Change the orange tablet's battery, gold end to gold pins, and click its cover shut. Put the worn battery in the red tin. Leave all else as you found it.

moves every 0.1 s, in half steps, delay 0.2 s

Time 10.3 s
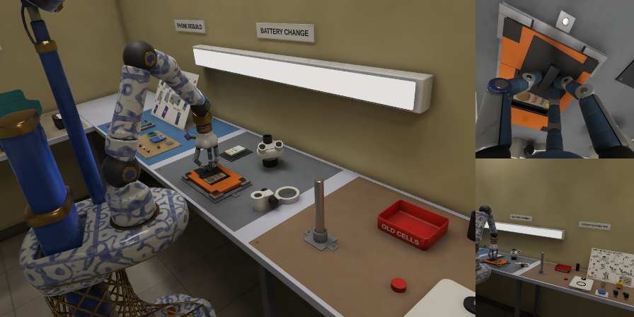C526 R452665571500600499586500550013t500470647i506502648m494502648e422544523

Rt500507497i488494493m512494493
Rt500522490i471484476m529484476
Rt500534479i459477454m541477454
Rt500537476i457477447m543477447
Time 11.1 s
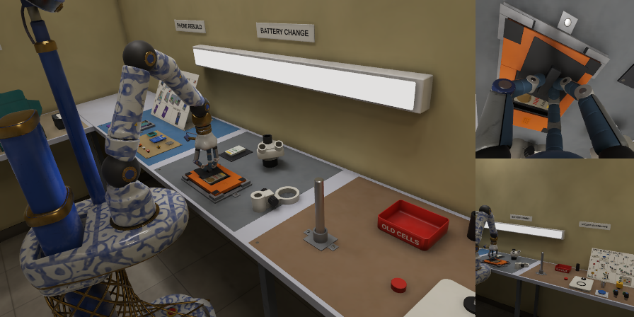C526 R451665571500600500586500550006t500476645i504501647m495501647e421544523

R500488500
R500480500t500535478
R499476499
R499484499
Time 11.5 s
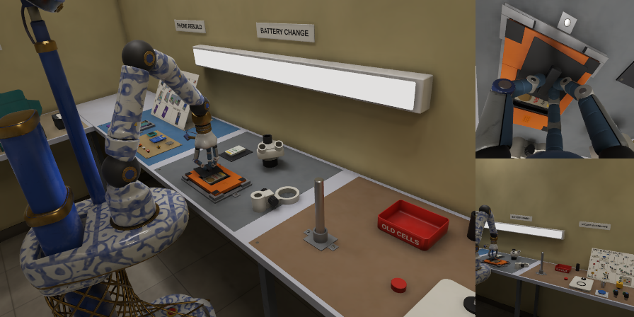C526 R451663571500600500586500550006t500476645i504501647m495501647e420543522

R500494500
hold
hold
R491490522501506501500t500533480i459477452m541478452
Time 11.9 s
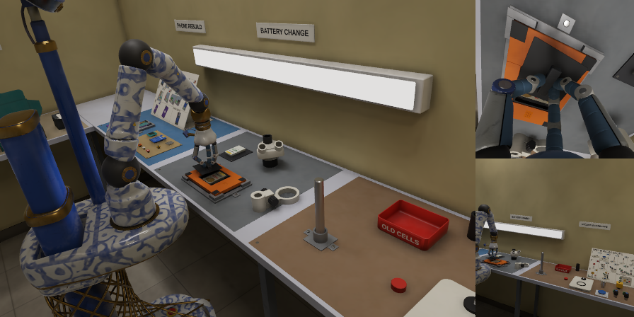C526 R451661571500600500586500550006t500476645i504501647m495501647e419542521

R480482547500512503500t500528485i463480462m537480462
R469484575499520504500t500523489i468483471m532483471
R462492593499526504500t500519492i472485477m528485477
R460498602499530507500t500517493i474486480m526486480
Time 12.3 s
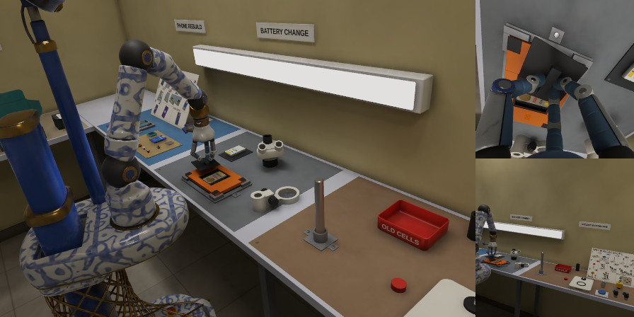C526 R447658580498600499590502543006t500476645i504501647m495501647e419544525

R458504603499532507500t500515494i476487482m524488482
R458516601499532507500t500514494i477488483m523488483
R462530593500528506500i478489484m522489484
R475546565502520504500t500513495i479489485m521489485
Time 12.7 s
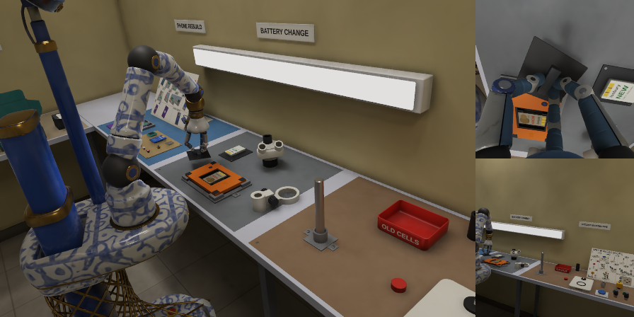C526 R438659602493600498598507521008t500475646i505501647m495501647e420552539

R487554532501512501500
R496544510501506501500t500512495i480490486m520490486
R499528501
R500514500t500512495
